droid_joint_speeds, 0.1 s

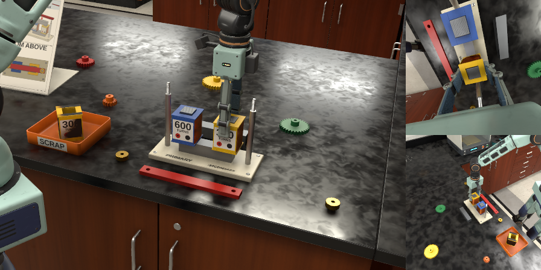R joints -1 38 -5 90 4 52 57, 578 -32 111, 0 -1 -100, 89 46 0, 57. Torso joints 441. Base. Camera -178 -747 649, 60 64 -48, 74 -67 5

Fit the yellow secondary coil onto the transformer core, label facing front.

[0.00, 0.02, 0.00, -0.01, 0.00, 0.00, 0.00, 0.65, 0.000, 0.000, 0.000, 0.00]
